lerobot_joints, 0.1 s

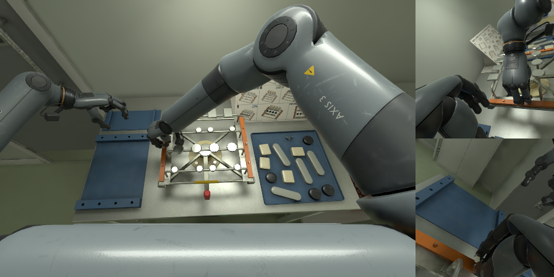R joints 99 5 -123 81 137 -3 -28, 458 180 119, -2 1 -100, 9 100 1, 6, tips 16 33 124, 24 55 125, 6 55 124, -13 42 58. L joints 3 65 -7 105 101 -64 -36, 493 322 231, -12 -23 -97, -64 76 -10, 50, tips 16 -13 124, 27 -80 125, 6 -80 125, -13 -40 67. Torso joints 869. Base. Head 0 60. Camera 117 1 753, 50 0 -87, 0 -100 0
{"right_j1.pos": 99.2, "right_j2.pos": 5.0, "right_j3.pos": -123.1, "right_j4.pos": 80.8, "right_j5.pos": 136.8, "right_j6.pos": -3.4, "right_j7.pos": -27.7, "right_grip.pos": 6, "right_thumb_x.pos": 16.4, "right_thumb_y.pos": 32.6, "right_thumb_z.pos": 124.2, "right_index_x.pos": 24.1, "right_index_y.pos": 54.7, "right_index_z.pos": 125.5, "right_middle_x.pos": 5.6, "right_middle_y.pos": 55.4, "right_middle_z.pos": 124.4, "right_ring_x.pos": -13.5, "right_ring_y.pos": 42.5, "right_ring_z.pos": 57.9, "left_j1.pos": 3.3, "left_j2.pos": 65.2, "left_j3.pos": -7.1, "left_j4.pos": 104.6, "left_j5.pos": 100.9, "left_j6.pos": -64.4, "left_j7.pos": -36.4, "left_grip.pos": 52, "left_thumb_x.pos": 16.2, "left_thumb_y.pos": -13.0, "left_thumb_z.pos": 123.7, "left_index_x.pos": 26.6, "left_index_y.pos": -80.2, "left_index_z.pos": 124.5, "left_middle_x.pos": 5.6, "left_middle_y.pos": -79.7, "left_middle_z.pos": 124.9, "left_ring_x.pos": -13.1, "left_ring_y.pos": -40.0, "left_ring_z.pos": 66.7, "t1.pos": 869.4, "forward.pos": 0.0, "left.pos": 0.0, "turn_left.pos": 0.0, "pan.pos": -0.1, "tilt.pos": 59.9}

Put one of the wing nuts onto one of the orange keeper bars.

{"right_j1.pos": 98.4, "right_j2.pos": 4.5, "right_j3.pos": -123.2, "right_j4.pos": 80.0, "right_j5.pos": 136.4, "right_j6.pos": -3.4, "right_j7.pos": -27.8, "right_grip.pos": 0, "right_thumb_x.pos": 17.5, "right_thumb_y.pos": 40.9, "right_thumb_z.pos": 122.0, "right_index_x.pos": 23.1, "right_index_y.pos": 48.6, "right_index_z.pos": 123.4, "right_middle_x.pos": 5.6, "right_middle_y.pos": 51.6, "right_middle_z.pos": 122.4, "right_ring_x.pos": -13.5, "right_ring_y.pos": 42.4, "right_ring_z.pos": 58.0, "left_j1.pos": 3.2, "left_j2.pos": 65.2, "left_j3.pos": -7.1, "left_j4.pos": 104.6, "left_j5.pos": 100.9, "left_j6.pos": -64.4, "left_j7.pos": -36.4, "left_grip.pos": 52, "left_thumb_x.pos": 16.4, "left_thumb_y.pos": -13.1, "left_thumb_z.pos": 123.7, "left_index_x.pos": 26.3, "left_index_y.pos": -80.1, "left_index_z.pos": 124.9, "left_middle_x.pos": 5.6, "left_middle_y.pos": -79.7, "left_middle_z.pos": 124.9, "left_ring_x.pos": -13.2, "left_ring_y.pos": -40.2, "left_ring_z.pos": 66.0, "t1.pos": 869.4, "forward.pos": 0.0, "left.pos": 0.0, "turn_left.pos": 0.0, "pan.pos": 0.0, "tilt.pos": 59.9}
